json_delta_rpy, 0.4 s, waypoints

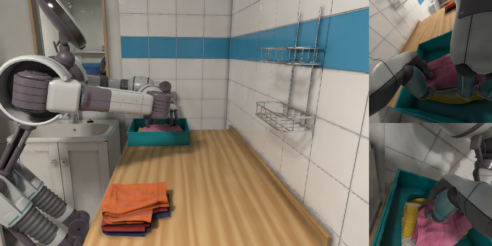R 525 522 78, 1 0 -100, 54 84 0, 34, tips 22 30 153, 30 85 154, 6 86 154. L 666 513 77, 0 -1 -100, -30 95 -1, 34, tips 21 -31 153, 30 -85 155, 6 -85 154. Base. Camera 364 -1162 543, 22 94 -26, 97 -23 1

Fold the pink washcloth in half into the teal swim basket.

{"right": {"position": {"x": -0.1, "y": 1.0, "z": 9.6}, "thumb": {"thumb_x": -0.4, "thumb_y": -1.0, "thumb_z": 0.6}, "index": {"index_x": 0.0, "index_y": 0.1, "index_z": 0.0}, "middle": {"middle_x": 0.0, "middle_y": 0.5, "middle_z": 0.2}}, "left": {"position": {"x": 0.2, "y": 0.9, "z": 8.5}, "grip": 0.28, "thumb": {"thumb_x": -0.1, "thumb_y": -0.2, "thumb_z": 0.0}, "index": {"index_x": 0.0, "index_y": -0.1, "index_z": 0.0}, "middle": {"middle_x": 0.0, "middle_y": -0.1, "middle_z": 0.0}}, "base": {"forward": -0.1, "left": -0.2, "turn_left": 0.0}}
